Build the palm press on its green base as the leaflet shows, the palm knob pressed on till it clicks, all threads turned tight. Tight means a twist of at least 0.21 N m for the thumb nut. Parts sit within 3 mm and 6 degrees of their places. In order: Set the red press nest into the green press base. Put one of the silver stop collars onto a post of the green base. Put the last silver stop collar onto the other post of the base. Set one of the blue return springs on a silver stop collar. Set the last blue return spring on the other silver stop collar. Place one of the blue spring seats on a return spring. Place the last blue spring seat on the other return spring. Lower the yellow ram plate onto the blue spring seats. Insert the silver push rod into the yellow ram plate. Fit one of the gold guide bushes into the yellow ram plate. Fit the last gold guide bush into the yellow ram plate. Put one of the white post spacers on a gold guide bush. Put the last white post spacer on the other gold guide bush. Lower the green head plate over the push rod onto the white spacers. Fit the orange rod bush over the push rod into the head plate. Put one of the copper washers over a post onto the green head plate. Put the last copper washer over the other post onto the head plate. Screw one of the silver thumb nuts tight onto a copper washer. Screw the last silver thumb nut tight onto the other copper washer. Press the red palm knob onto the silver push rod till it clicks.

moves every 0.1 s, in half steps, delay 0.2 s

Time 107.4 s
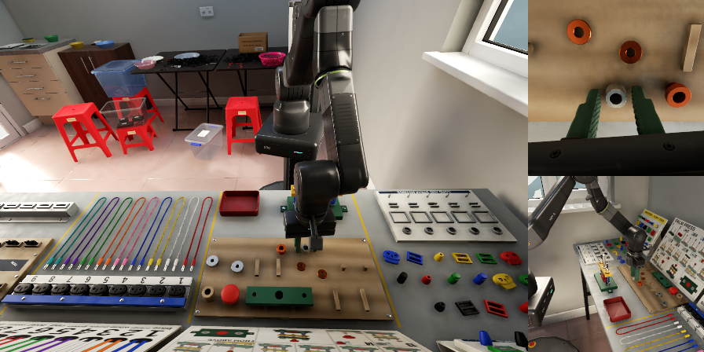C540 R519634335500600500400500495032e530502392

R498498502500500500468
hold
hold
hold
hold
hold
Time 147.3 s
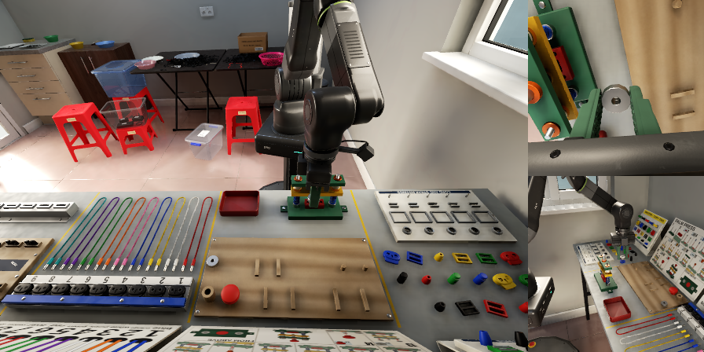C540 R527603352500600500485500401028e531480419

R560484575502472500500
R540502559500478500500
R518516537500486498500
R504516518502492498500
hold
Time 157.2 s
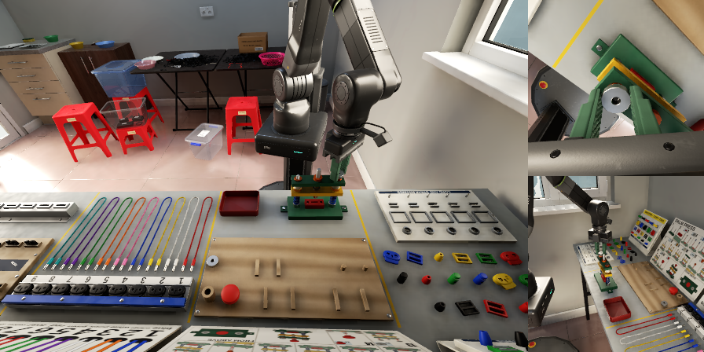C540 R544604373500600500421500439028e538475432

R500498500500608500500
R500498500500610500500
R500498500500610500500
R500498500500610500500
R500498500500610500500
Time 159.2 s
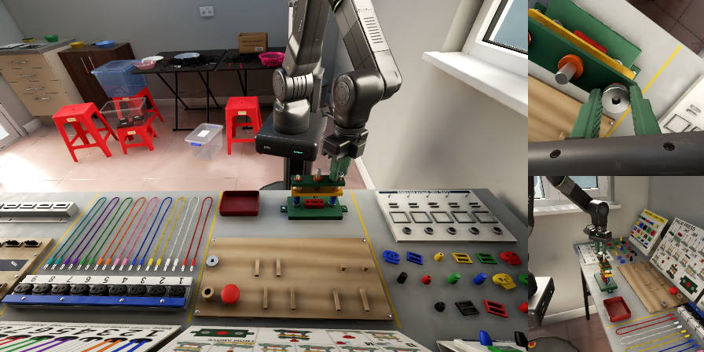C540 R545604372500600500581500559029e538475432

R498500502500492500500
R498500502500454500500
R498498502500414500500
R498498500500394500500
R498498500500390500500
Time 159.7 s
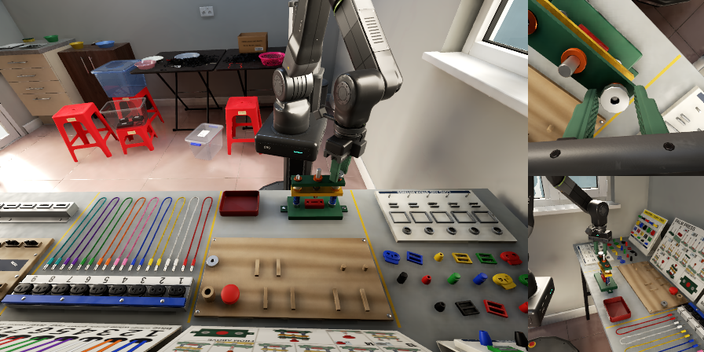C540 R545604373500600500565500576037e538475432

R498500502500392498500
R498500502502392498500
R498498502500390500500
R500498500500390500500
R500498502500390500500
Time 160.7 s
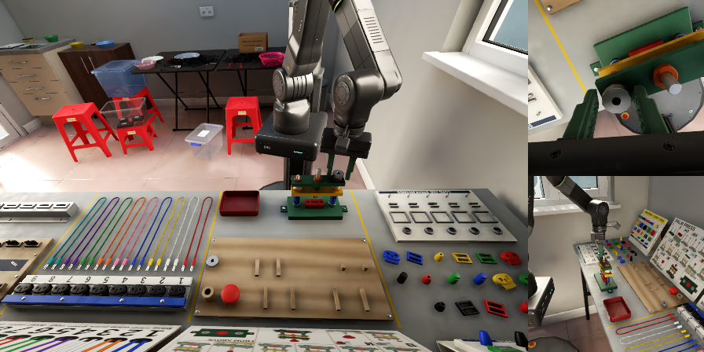C540 R545604372500600500403500522037e538475432

R500498500500390500500
R500500502500392500500
R498500502500392500500
R498498502500390498500
R498498500500390498500
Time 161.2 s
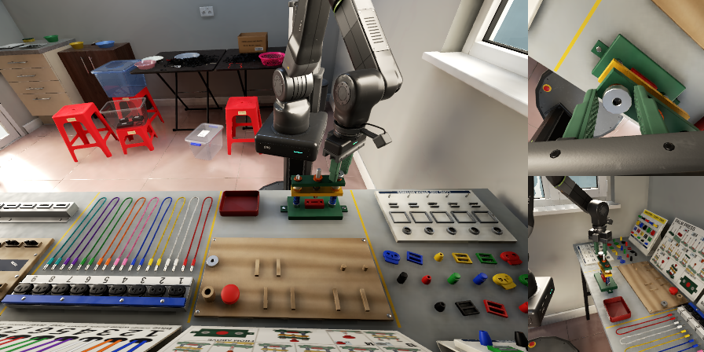C540 R545604373500600500431500428037e538475432

R498498500500390500500
R498500502500392500500
R500500502500392500500
R498498500500390500500
R498498500498390500500
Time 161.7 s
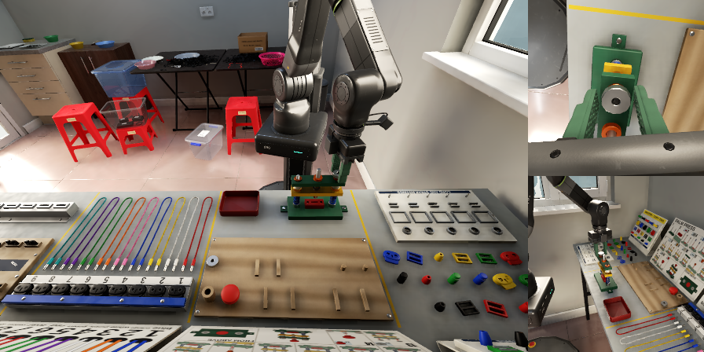C540 R545604373500600501526500403037e538475432

R498498502498390498500
R500498502500390500500
R498500502500392500500
R500500502500400500500
R498498500500436500500
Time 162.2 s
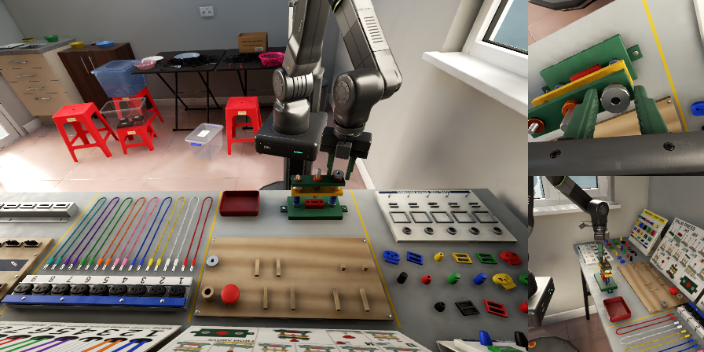C540 R545604373500600500596500473037e538475432

R498498500
hold
R500500502500500500463
hold
hold
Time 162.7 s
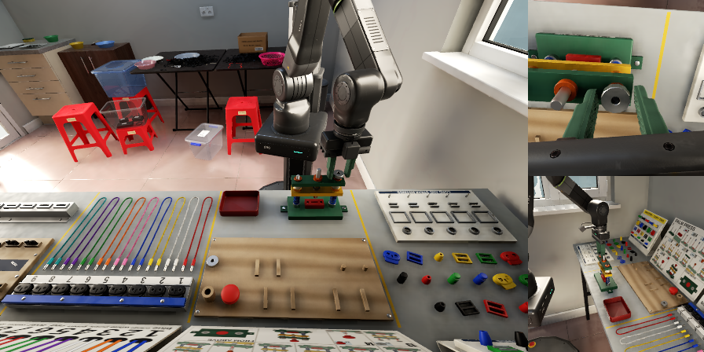C540 R545604373500600500599500511037e538475432

R500498502
R500498502500508498500
R500498502500546498500
R500498502500588500500
R500498502500606500500
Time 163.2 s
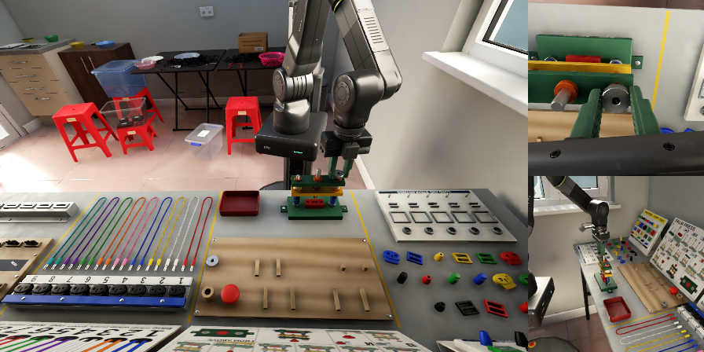C540 R545604373500600500600500505028e538475432

R500498502500608500500
R500498502500610500500
R500498502500610500500
R500498502500610500500
R500498502500610500500
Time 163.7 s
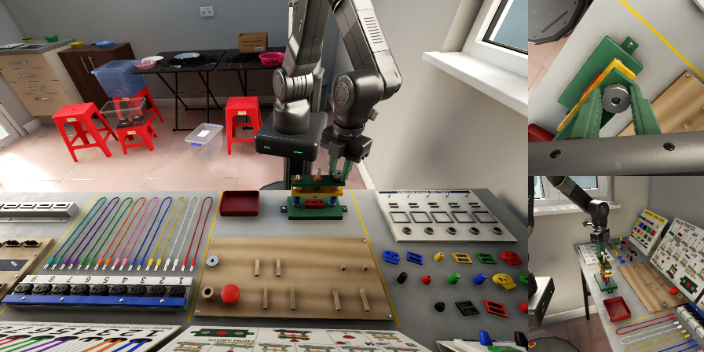C540 R545604373500600500559500419028e538475432

R500498502500610500500
R500498502500610500500
R500498502500610500500
R500498502500610500500
R500498502500610500500
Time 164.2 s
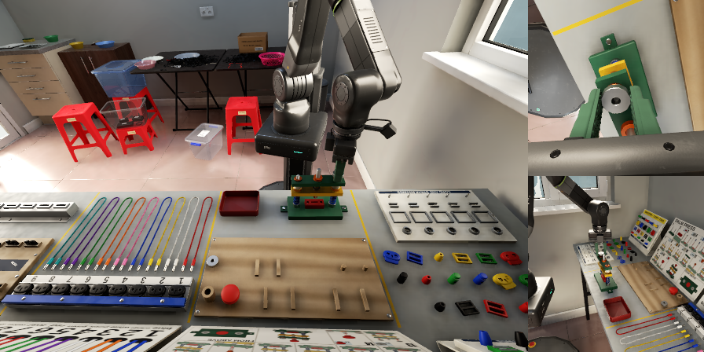C540 R545604373500600500461500408028e538475432

R500498502500610500500
R500498502500610500500
R500498502500610500500
R500498502500610500500
R500498502500608500500
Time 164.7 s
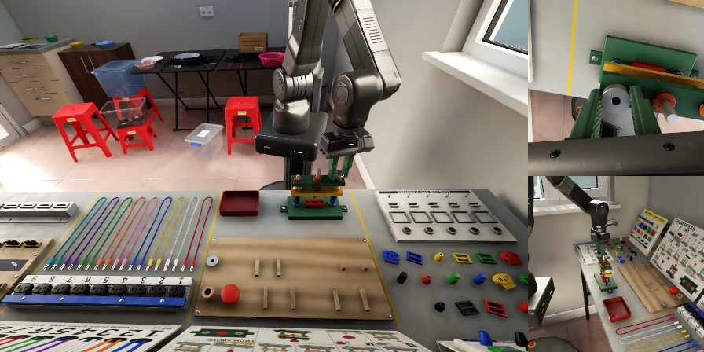C540 R545604373500600500401500486028e538475432

R500498502500608500500
R500498502502610500500
R500498502502610500500
R500498502500610500500
R500498502500610500500
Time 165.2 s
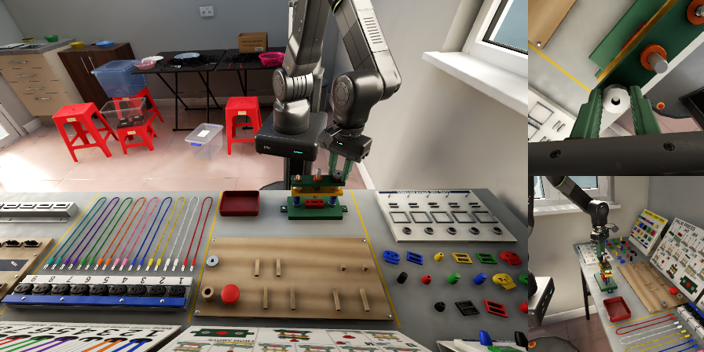C540 R545604373500600500437500577028e538475432

R500498502500610500500
R500498502500610500500
R500498502500610500500
R500498502500608500500
R500498502502602500500
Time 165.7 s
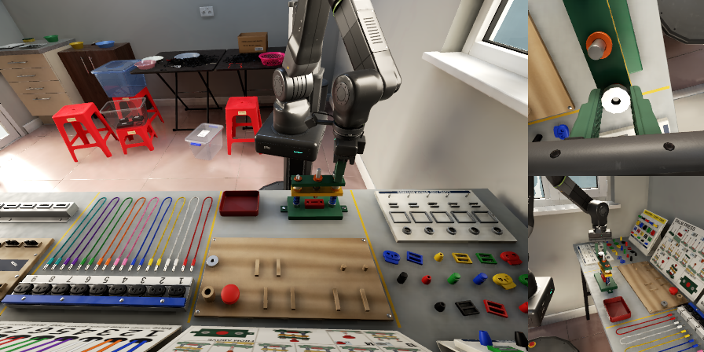C540 R545604373500600500534500594028e538475432

R500498502502564500500
R500498502500522500500
hold
hold
R500498502500500500510
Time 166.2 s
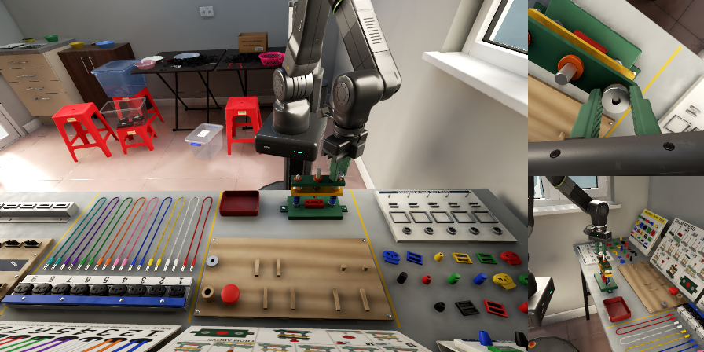C540 R545604373500600500581500559028e538475432

R500498502500500500509
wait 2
R498498502500492500500
R498500502500454500500
R498500500500412500500
R498498500500394500500
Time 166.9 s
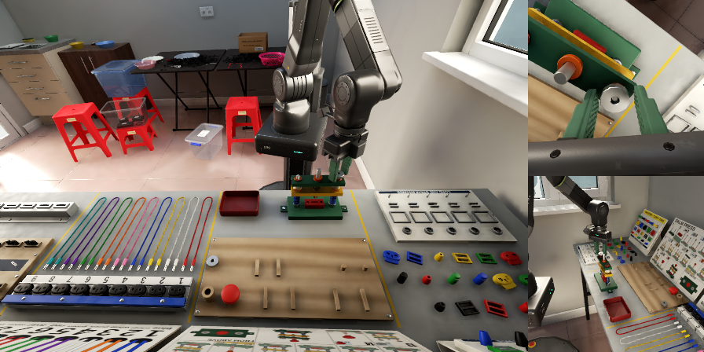C540 R545604373500600500579500561037e538475432

R498498502500392500500
R498500502500390500500
R500500502500390500500
R500498502502392500500
R498498502502392500500
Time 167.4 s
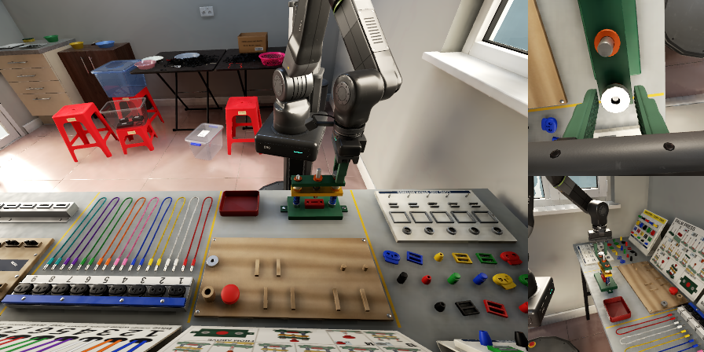C540 R545604373500600500499500600037e538475432

R498500500500390498500
R498500500500390498500
R498498500500390500500
R498498502500390500500
R500498502500392500500
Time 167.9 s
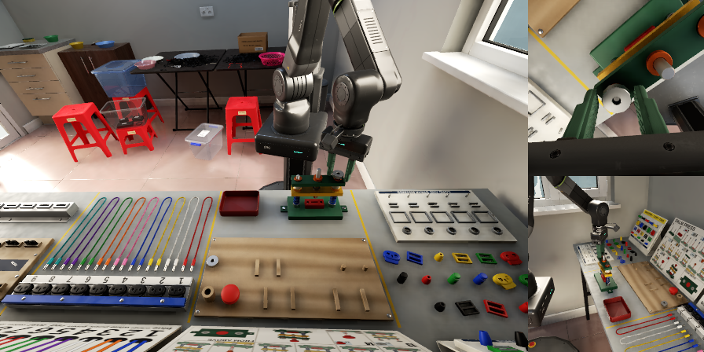C540 R545604373500600500414500551037e538475432

R500498502500392500500
R498500500500390500500
R498500500500390500500
R498498500500390500500
R500498502500390498500
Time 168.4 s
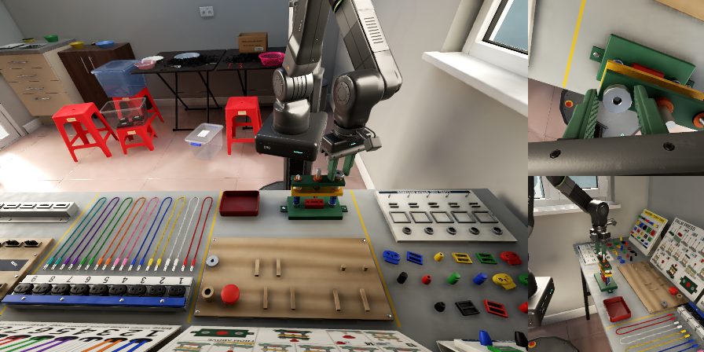C540 R545604373500600500412500452037e538475432

R500498502500392498500
R498500502500392500500
R498500502498390500500
R498498502500390500500
R498498500500392500500
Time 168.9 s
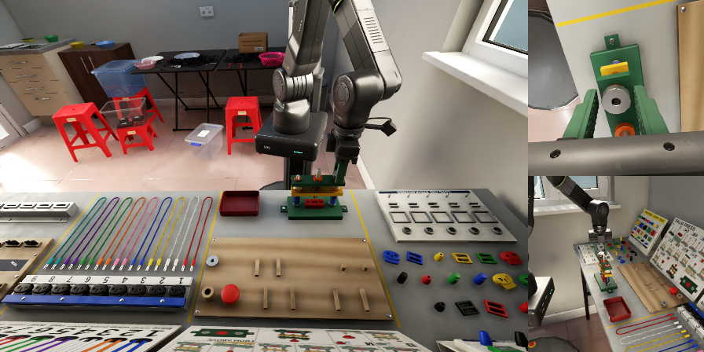C540 R545604373500600501495501400037e538475432

R498500500500392500500
R498500502500390498500
R500498502500390498500
R500498500500390500500
R498498500500398500500
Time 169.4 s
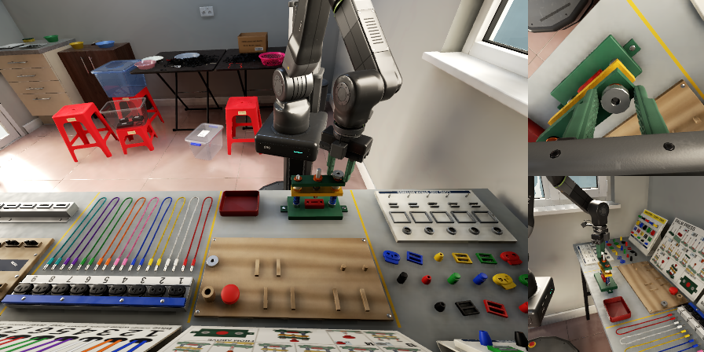C540 R545604373500600501583500445037e538475432

R498500502500436500500
hold
hold
R498498500500500498463
hold
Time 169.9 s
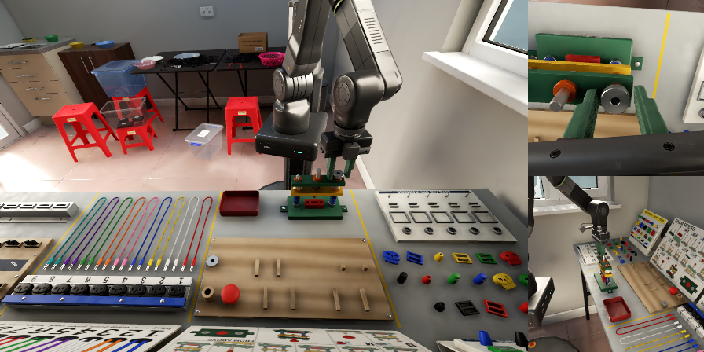C540 R545604373500600501599500511037e538475432

hold
hold
hold
hold
R500498502500508500500
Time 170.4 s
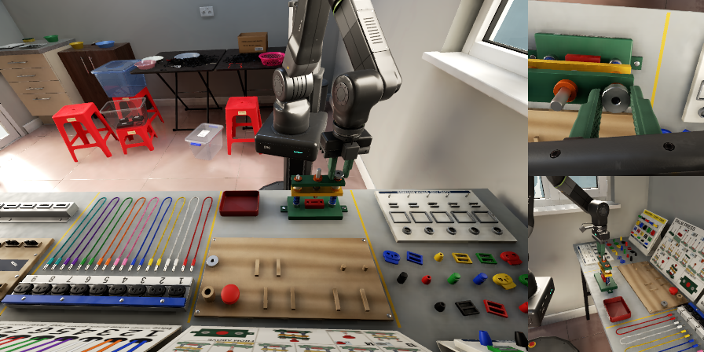C540 R545604372500600500599499511028e538475432

R500500502500546500500
R500500502500586500500
R500500502500606502500
R500500502500610502500
R500500502500610502500
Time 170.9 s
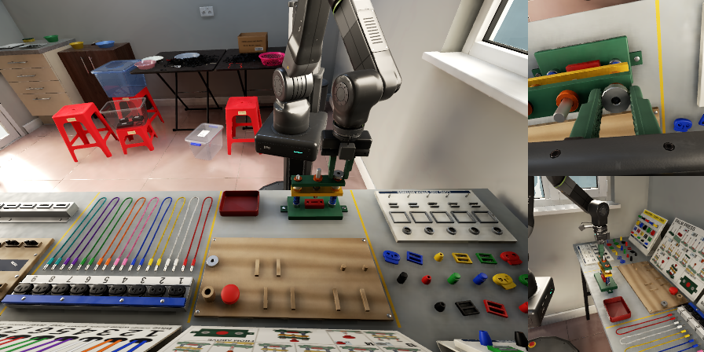C540 R545604372501600500598499478028e538475432

R500500502500610502500
R500498502500610500500
R500500502500610500500
R500500502500610500500
R500500502500610500500
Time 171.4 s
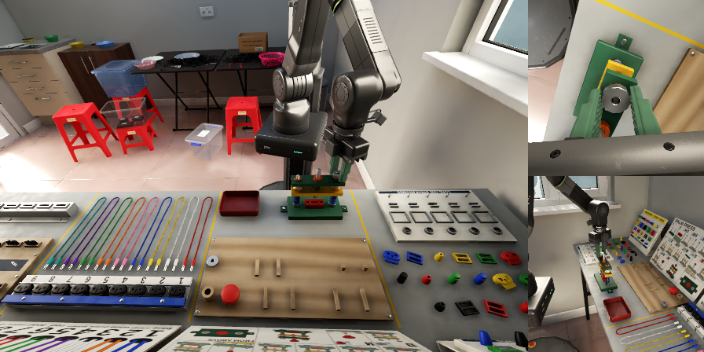C540 R544604373500600500532500405028e538475432

R500500502500610500500
R500500502502610500500
R500500502502610500500
R500500502500610500500
R500500502500610500500
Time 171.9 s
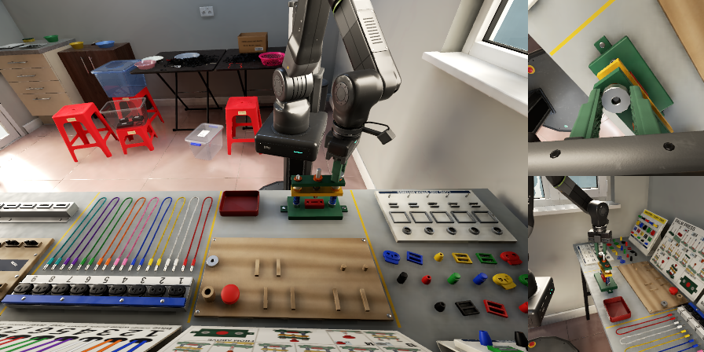C540 R545604373500600500435500424028e538475432

R500500502500610500500
R500500502500610500500
R500500502500610500500
R500500502500610500500
R500500502500610500500
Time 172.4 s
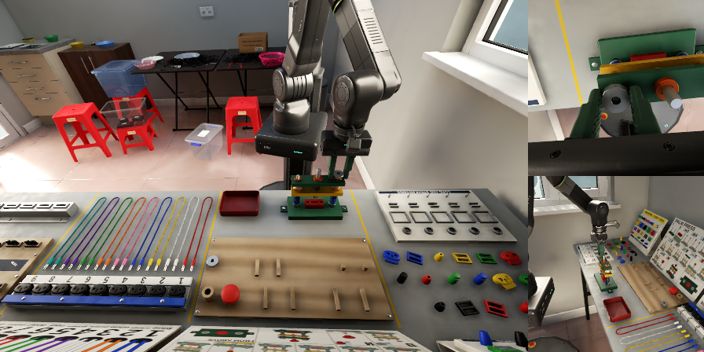C540 R545604373500600500401500517028e538475432

R500500502500608500500
R500500502500608500500
R500500502500610500500
R500500502500610500500
R500500502500610500500
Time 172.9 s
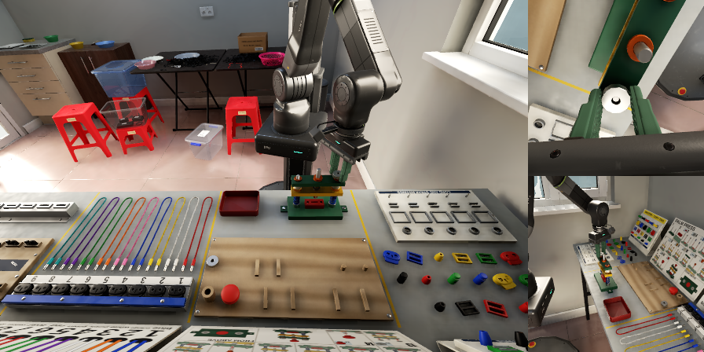C540 R545604373500600500463500593028e538475432

R500500502500610500500
R500500502500610500500
R500498502500602500500
R500498502500564500500
hold
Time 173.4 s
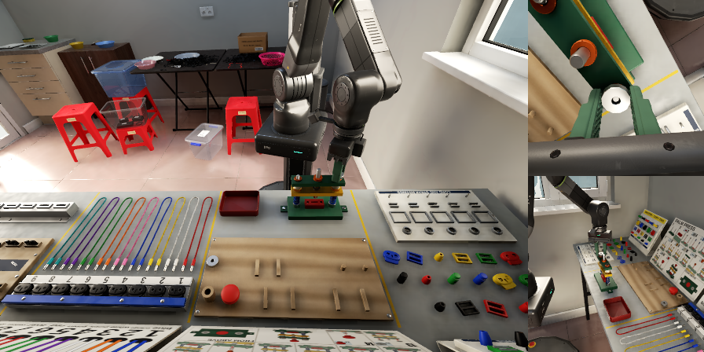C540 R545605373500600500561500579028e538475432

R500498502500504500500
hold
hold
R500498502500498500510
R500498502500498500509
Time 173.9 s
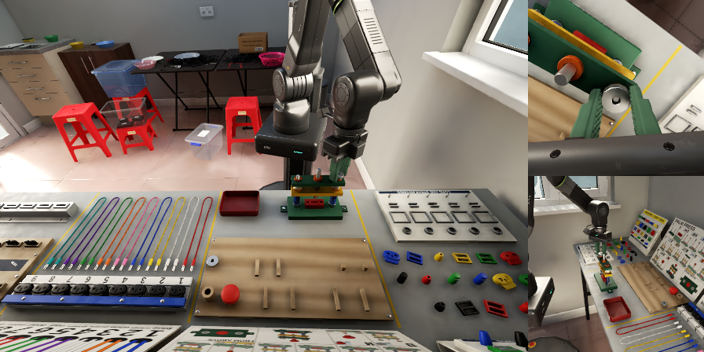C540 R545605372500600500581500559028e538475432

hold
hold
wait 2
R498500502500492500500
R498500502500454500500
R498500500500414500500
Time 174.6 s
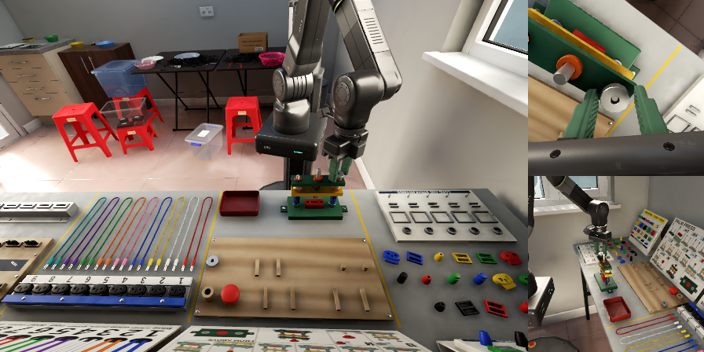C540 R545604373500600500580500560037e538475432

R498498500500394500500
R498498502500390500500
R498498502500390498500
R498500502500392498500
R498500500500392500500
